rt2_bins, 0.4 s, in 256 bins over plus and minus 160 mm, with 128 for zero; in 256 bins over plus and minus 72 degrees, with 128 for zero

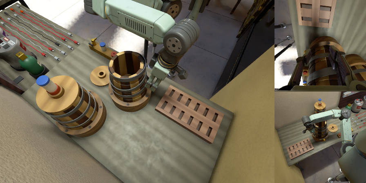R 618 87 171, -2 -19 -98, 100 -9 0, 55. Base. Camera 914 148 652, -41 -19 -89, -41 91 -1

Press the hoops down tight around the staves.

0 128 129 93 128 128 128 142 128 128 128
